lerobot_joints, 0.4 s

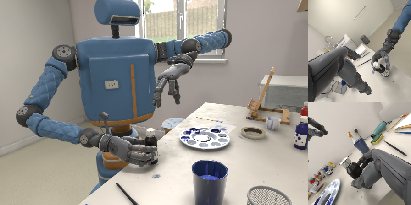R joints 48 34 -67 93 -144 4 -85, 569 8 61, 0 97 -23, 100 0 0, 50, tips 17 11 124, 26 78 125, 6 77 125, -15 77 121. L joints 115 44 -104 108 90 -35 7, 567 82 215, 17 -14 -98, -50 84 -21, 96, tips 17 13 122, 29 -102 125, 6 -107 125, -13 -40 66. Torso joints 265. Camera 1199 -170 404, -92 30 -27, 32 95 -4
{"right_j1.pos": 48.3, "right_j2.pos": 33.5, "right_j3.pos": -66.7, "right_j4.pos": 93.4, "right_j5.pos": -144.2, "right_j6.pos": 4.2, "right_j7.pos": -85.1, "right_grip.pos": 53, "right_thumb_x.pos": 16.6, "right_thumb_y.pos": 10.7, "right_thumb_z.pos": 123.8, "right_index_x.pos": 26.3, "right_index_y.pos": 77.8, "right_index_z.pos": 125.1, "right_middle_x.pos": 5.6, "right_middle_y.pos": 77.4, "right_middle_z.pos": 124.8, "right_ring_x.pos": -15.2, "right_ring_y.pos": 76.6, "right_ring_z.pos": 121.0, "left_j1.pos": 114.7, "left_j2.pos": 43.7, "left_j3.pos": -104.3, "left_j4.pos": 107.5, "left_j5.pos": 89.9, "left_j6.pos": -34.8, "left_j7.pos": 6.8, "left_grip.pos": 100, "left_thumb_x.pos": 16.7, "left_thumb_y.pos": 12.6, "left_thumb_z.pos": 121.6, "left_index_x.pos": 28.6, "left_index_y.pos": -101.6, "left_index_z.pos": 124.9, "left_middle_x.pos": 5.6, "left_middle_y.pos": -106.6, "left_middle_z.pos": 124.8, "left_ring_x.pos": -13.1, "left_ring_y.pos": -40.2, "left_ring_z.pos": 66.3, "t1.pos": 264.9}

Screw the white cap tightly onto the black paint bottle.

{"right_j1.pos": 51.6, "right_j2.pos": 40.4, "right_j3.pos": -69.9, "right_j4.pos": 96.7, "right_j5.pos": -141.2, "right_j6.pos": 1.5, "right_j7.pos": -83.3, "right_grip.pos": 100, "right_thumb_x.pos": 16.6, "right_thumb_y.pos": -11.5, "right_thumb_z.pos": 121.9, "right_index_x.pos": 28.9, "right_index_y.pos": 103.5, "right_index_z.pos": 124.3, "right_middle_x.pos": 5.6, "right_middle_y.pos": 104.4, "right_middle_z.pos": 124.5, "right_ring_x.pos": -17.6, "right_ring_y.pos": 102.6, "right_ring_z.pos": 121.2, "left_j1.pos": 117.3, "left_j2.pos": 56.5, "left_j3.pos": -105.1, "left_j4.pos": 116.8, "left_j5.pos": 78.3, "left_j6.pos": -28.7, "left_j7.pos": 16.7, "left_grip.pos": 100, "left_thumb_x.pos": 16.9, "left_thumb_y.pos": 12.8, "left_thumb_z.pos": 121.5, "left_index_x.pos": 29.2, "left_index_y.pos": -105.7, "left_index_z.pos": 123.2, "left_middle_x.pos": 5.6, "left_middle_y.pos": -106.8, "left_middle_z.pos": 124.7, "left_ring_x.pos": -13.3, "left_ring_y.pos": -40.2, "left_ring_z.pos": 66.4, "t1.pos": 263.9}
